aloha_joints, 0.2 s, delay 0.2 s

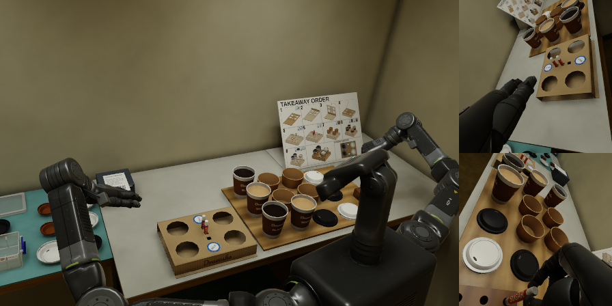R joints 107 79 -86 61 121 -93 -72, 437 -557 137, 0 0 -100, 51 86 0, 1, tips 15 34 124, 17 55 125, 7 44 65, -10 41 58, -22 40 53. L joints 98 63 -58 71 110 -98 -48, 501 397 220, 0 0 -100, -43 90 0, 30, tips 56 -104 75, 26 -143 96, 4 -153 102, -18 -145 97, -40 -123 85. Torso joints 223. Base. Camera -311 611 933, 70 -49 -51, -54 -84 7
[1.703, 1.091, -1.017, 1.245, 1.925, -1.715, -0.830, 0.31, 0.056, -0.104, 0.075, 0.026, -0.143, 0.096, 0.004, -0.153, 0.102, -0.018, -0.145, 0.097, -0.040, -0.123, 0.085, 1.860, 1.379, -1.499, 1.063, 2.110, -1.628, -1.263, 0.01, 0.015, 0.034, 0.124, 0.017, 0.055, 0.125, 0.007, 0.044, 0.065, -0.010, 0.041, 0.058, -0.022, 0.040, 0.053, 0.223, 0.000, 0.000, 0.000]

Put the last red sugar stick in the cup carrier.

[1.702, 1.091, -1.017, 1.244, 1.925, -1.715, -0.830, 0.30, 0.055, -0.104, 0.075, 0.026, -0.143, 0.096, 0.004, -0.153, 0.102, -0.018, -0.145, 0.097, -0.040, -0.123, 0.085, 1.871, 1.372, -1.492, 1.056, 2.103, -1.643, -1.255, 0.00, 0.017, 0.050, 0.118, 0.019, 0.038, 0.118, 0.007, 0.045, 0.063, -0.010, 0.042, 0.056, -0.021, 0.041, 0.052, 0.223, 0.000, 0.000, 0.000]
